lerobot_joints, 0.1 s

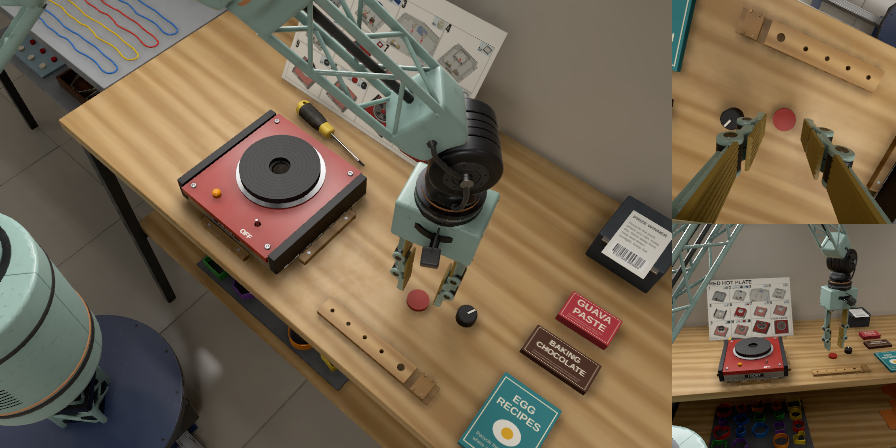R joints 99 39 99 0 44 -65, -97 -778 70, 0 2 -100, 56 83 1, 52. Torso joints 75. Base. Camera -534 -585 947, 54 -6 -84, -12 -99 0
{"j1.pos": 99.2, "j2.pos": 38.6, "j3.pos": 98.6, "j4.pos": -0.2, "j5.pos": 43.7, "j6.pos": -65.1, "grip.pos": 29, "t1.pos": 75.3, "forward.pos": 0.0, "left.pos": 0.0, "turn_left.pos": 0.0}

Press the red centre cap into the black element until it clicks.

{"j1.pos": 99.1, "j2.pos": 38.9, "j3.pos": 100.2, "j4.pos": -0.4, "j5.pos": 40.8, "j6.pos": -65.1, "grip.pos": 29, "t1.pos": 75.5, "forward.pos": -0.1, "left.pos": 0.0, "turn_left.pos": 0.0}
